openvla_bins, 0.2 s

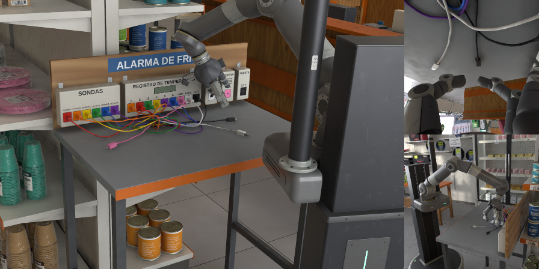R 82 -116 1983, 46 80 38, -7 -40 92, 22, tips 0 -24 158, 30 124 158, 0 22 160, -30 124 158. Camera 687, 4 -93 -36

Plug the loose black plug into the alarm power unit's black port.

131 134 132 128 126 127 37 128 128 128 128 128 128 128 128 128 128 128 128
